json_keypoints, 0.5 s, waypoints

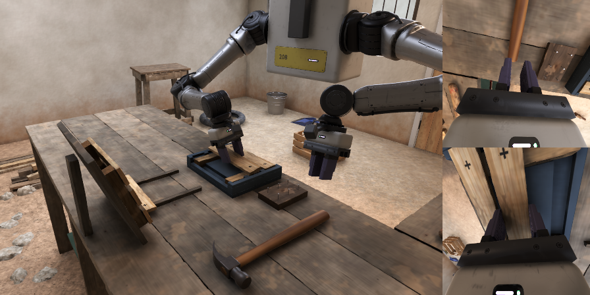R 400 -9 59, -10 32 -94, 98 -12 -15, 44. L 423 314 129, 33 8 -94, -10 -99 -11, 20. Base. Camera 1063 655 493, -62 -67 -40, -73 68 -1
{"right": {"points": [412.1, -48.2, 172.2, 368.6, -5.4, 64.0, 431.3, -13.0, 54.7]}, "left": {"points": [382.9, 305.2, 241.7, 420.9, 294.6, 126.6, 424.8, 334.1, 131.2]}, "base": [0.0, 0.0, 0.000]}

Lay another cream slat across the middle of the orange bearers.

{"right": {"points": [414.3, -49.3, 162.3, 376.0, -3.8, 54.6, 428.9, -9.7, 46.8]}, "left": {"points": [383.1, 305.3, 241.8, 421.2, 294.7, 126.7, 425.1, 334.3, 131.3]}, "base": [0.2, 0.0, 0.000]}
